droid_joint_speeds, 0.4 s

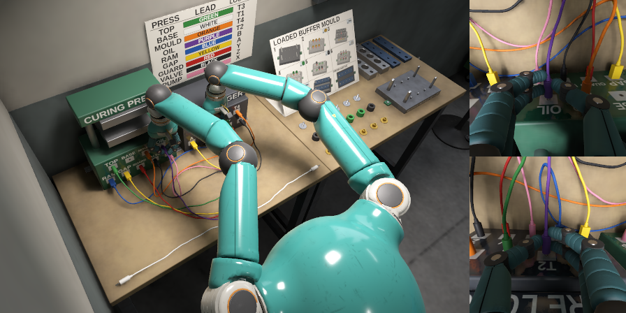R joints 127 39 -80 54 99 -93 -52, 653 -77 100, 2 2 -100, -10 99 2, 6, tips 0 -15 144, 12 8 146, -12 9 146. L joints 146 -9 124 60 73 88 66, 649 111 102, 4 0 -100, 11 99 1, 5, tips 0 13 144, 12 -9 146, -12 -10 146. Torso joints 342. Base. Camera -78 385 1025, 50 -38 -78, -56 -83 5

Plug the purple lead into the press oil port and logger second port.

[0.00, -0.09, 0.00, -0.20, -0.01, -0.02, -0.12, 1.00, 0.000, 0.011, -0.007, 0.000, -0.007, -0.005, 0.000, -0.007, -0.005, -0.06, 0.08, -0.02, -0.19, -0.01, 0.02, 0.09, 1.00, 0.000, 0.000, 0.000, 0.000, 0.000, 0.000, 0.000, 0.000, 0.000, 0.000, 0.000, 0.000, 0.000]
